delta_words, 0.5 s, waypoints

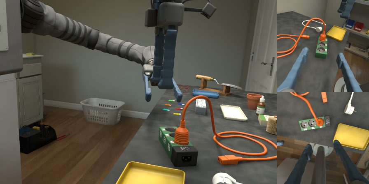R 59 83 534, 0 100 1, 16 1 -99, 64. L 91 168 728, 14 41 -90, -99 -1 -15, 86. Camera 284, 1 21 98, 100 -6 0

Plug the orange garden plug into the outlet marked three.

done
